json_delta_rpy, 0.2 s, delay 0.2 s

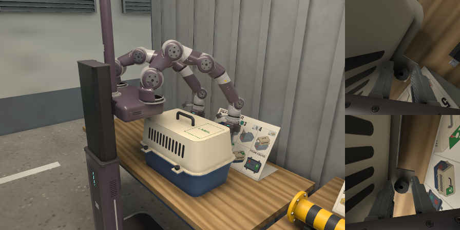R 394 -400 169, -20 0 -98, 93 31 -19, 33. L 386 -138 167, -22 1 -98, 91 37 -20, 33. Base. Camera -601 -1227 780, 57 75 -33, 80 -61 0

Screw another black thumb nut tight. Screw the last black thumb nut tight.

{"right": {"position": {"x": -0.1, "y": -0.7, "z": 0.0}, "rotation": {"roll": -4.0, "pitch": -0.9, "yaw": -20.9}, "grip": 0.19}, "left": {"position": {"x": -0.2, "y": 0.1, "z": 0.0}, "rotation": {"roll": -4.9, "pitch": -1.0, "yaw": -21.0}, "grip": 0.19}}
